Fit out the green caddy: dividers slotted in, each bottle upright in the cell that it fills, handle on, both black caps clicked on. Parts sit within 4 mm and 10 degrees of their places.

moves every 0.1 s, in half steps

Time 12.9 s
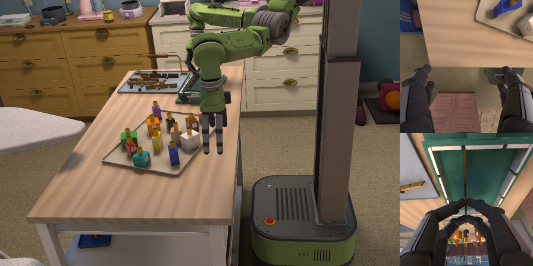C530 R481672684489589456597500475000t518493646i518506646m482505646r482495646e561616687 L499652508500600500514500599126t518574647i518426647m482426647r482574647e547596567

R500500504496496493500
R500504504
R502510503
R503510501
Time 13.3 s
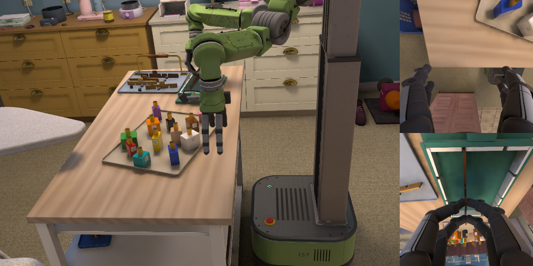C530 R481673684493589455597496477000t518493646i518506646m482505646r482495646e558615688 L499652508500600500514500599126t518574647i518426647m482426647r482574647e547596567

R503508501500498500500
R503508501502498499500
R501508502504500500500
R501506502504502500500
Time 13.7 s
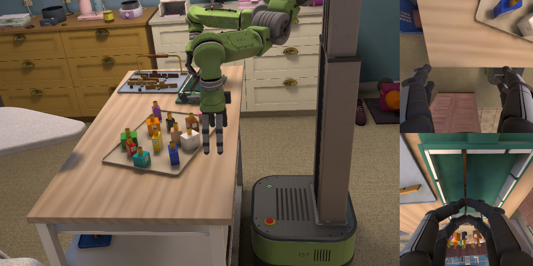C530 R481675684494589456597496478000t518493646i518506646m482505646r482495646e558616688 L499652508500600500514500599126t518574647i518426647m482426647r482574647e547596567

R501506502504502500500
R502510499
R501514497504500500500
R503518498
